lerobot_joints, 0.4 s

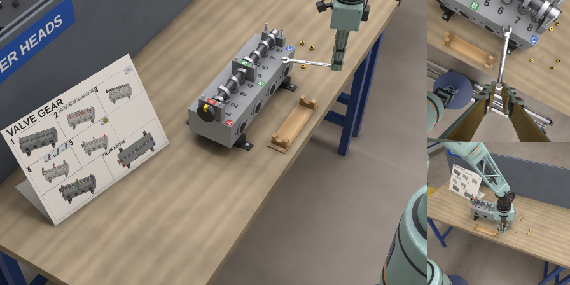R joints 37 24 124 -1 31 -56, 505 -362 163, 1 -2 -100, 34 -94 2, 17. Torso joints 120. Camera 59 1106 1438, 35 -58 -74, -86 -51 0
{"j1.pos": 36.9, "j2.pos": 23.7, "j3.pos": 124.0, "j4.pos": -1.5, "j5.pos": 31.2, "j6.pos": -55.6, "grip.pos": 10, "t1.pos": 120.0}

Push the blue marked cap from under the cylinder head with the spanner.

{"j1.pos": 29.5, "j2.pos": 20.1, "j3.pos": 131.5, "j4.pos": -0.1, "j5.pos": 28.2, "j6.pos": -47.0, "grip.pos": 0, "t1.pos": 120.0}
